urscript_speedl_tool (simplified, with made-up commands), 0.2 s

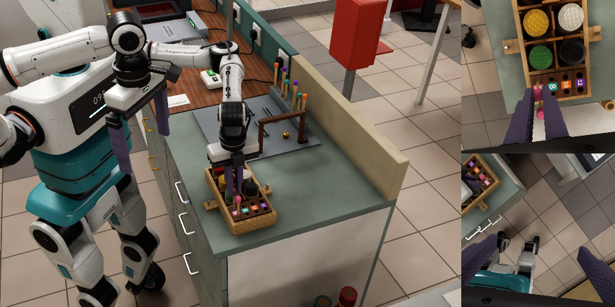R -183 602 735, 0 100 0, -45 0 -89, 128. L 4 893 901, 1 100 -1, 94 -1 34, 14. Base. Camera 1024, 0 64 76, 100 1 0

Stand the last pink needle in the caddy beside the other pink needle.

right: speedl(in_tool([0.000, 0.000, 0.000, 0.00, 0.00, 0.00]), a=5)
right: rq_move(0)
left: speedl(in_tool([0.000, 0.000, 0.000, 0.00, 0.00, 0.00]), a=5)
left: rq_move(198)
set_base([0.000, 0.000, 0.00])
